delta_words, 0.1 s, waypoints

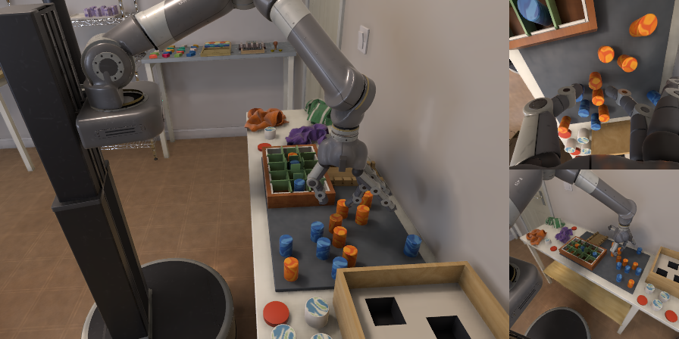R 189 519 682, 0 100 0, 98 0 -21, 40, tips 0 -33 176, 30 122 159, 0 31 179, -30 125 156. Camera 1453, -2 53 85, 100 4 0

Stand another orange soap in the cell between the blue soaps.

R right 2 down 12 near 9 cw 1 close 1t500500500i500502498m500500500r500500500
